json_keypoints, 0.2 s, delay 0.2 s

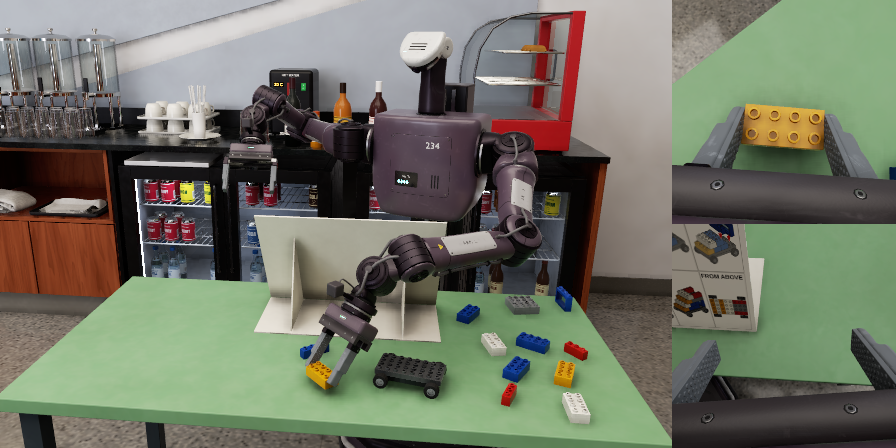R 345 -395 267, 60 28 -75, 46 -89 4, 110. L 713 9 33, 55 -29 -78, -47 -88 -1, 63. Base. Camera 1603 459 633, -86 -41 -29, -43 90 1
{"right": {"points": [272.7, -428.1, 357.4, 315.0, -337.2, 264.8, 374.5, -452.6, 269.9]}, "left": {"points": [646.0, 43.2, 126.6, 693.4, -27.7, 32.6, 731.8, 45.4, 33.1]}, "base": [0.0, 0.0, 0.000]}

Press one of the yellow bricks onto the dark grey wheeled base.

{"right": {"points": [272.6, -428.0, 357.5, 314.9, -337.2, 264.9, 374.5, -452.7, 270.1]}, "left": {"points": [634.4, 109.8, 176.1, 664.9, 32.9, 81.9, 714.2, 85.3, 82.7]}}
